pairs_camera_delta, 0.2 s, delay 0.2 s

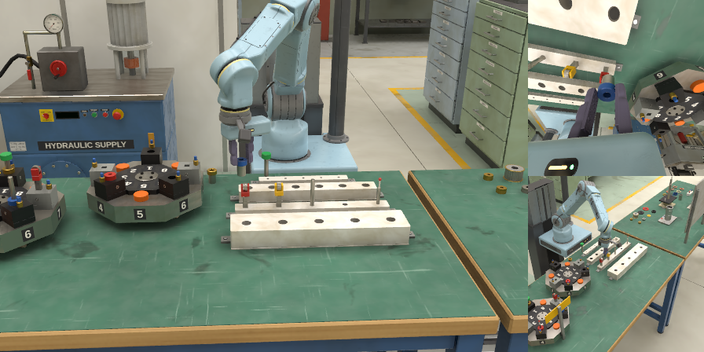R -61 -37 1301, 1 92 39, -89 19 -42, 26. Base. Camera 655, 0 -92 -40

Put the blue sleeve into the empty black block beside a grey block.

position x=-109 y=-26 z=+14 rotation rx=-0.1 ry=-1.0 rz=+0.1 grip=-13 | base forward=+0 left=+0 turn_left=+0.0
